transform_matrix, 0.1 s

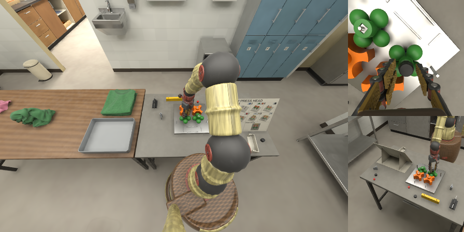R 518 -135 923, 0 1 -100, -43 90 0, 41. Base. Camera 43 164 1739, 51 -20 -84, -37 -93 0
matrix: -0.901 -0.434 0.004 0.518 -0.434 0.901 0.006 -0.135 -0.006 0.004 -1.000 0.923; gripper: 0.041
base: 0.000 0.000 0.000

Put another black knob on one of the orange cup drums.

matrix: -0.901 -0.435 0.004 0.518 -0.435 0.901 0.005 -0.135 -0.006 0.003 -1.000 0.927
